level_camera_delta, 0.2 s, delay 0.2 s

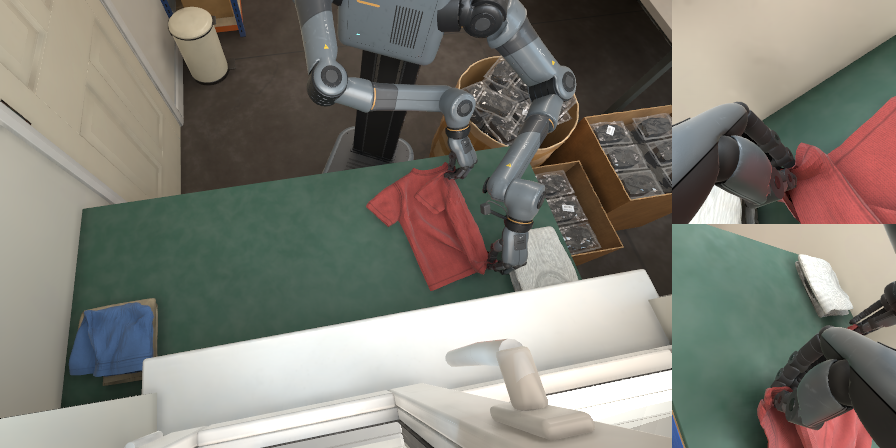R 373 925 561, -19 98 -3, 63 10 -77, 0, tips 15 44 121, 24 56 125, 6 56 124, -13 50 121. L 444 922 259, -12 99 -5, -17 3 99, 0, tips 16 -40 122, 24 -53 125, 6 -51 125, -13 -48 121. Base. Camera 974, 1 93 38, 100 -1 0

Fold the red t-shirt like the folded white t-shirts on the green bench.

R505513515501498496500t506529484i498479490m500488495r500501500 L513514516504496491500t506468483i498524488m500512493r500500501 B500500500
